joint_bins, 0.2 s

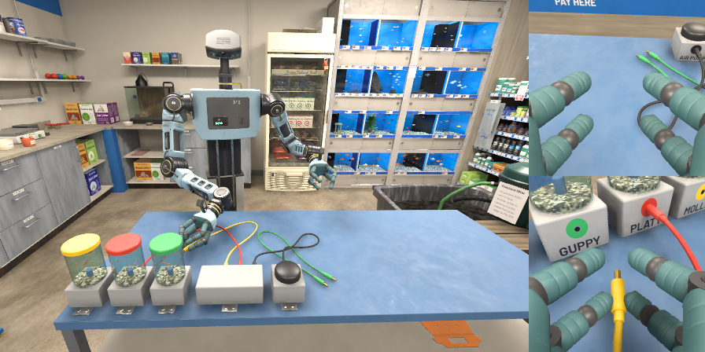R joints 17 9 -42 76 127 80 4, 563 -227 917, 68 -65 -33, -69 -72 0, 15, tips 19 -16 131, 19 16 131, -19 12 130, -19 -10 129. L joints -27 28 13 126 42 -30 79, 497 309 1043, 93 -20 -32, -21 -98 0, 36, tips 19 26 131, 19 -26 131, -19 -26 131, -19 26 131. Torso joints 820. Base. Camera 1280 -194 1411, -89 29 -35, 30 95 1

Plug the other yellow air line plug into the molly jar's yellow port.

113 159 135 174 144 122 111 35 128 128 128 128 128 128 128 128 128 128 128 128 128 128 128 128 128 128 128 81 128 128 128 128 128 128 128 128 128 128 128 128 128 128 128 128
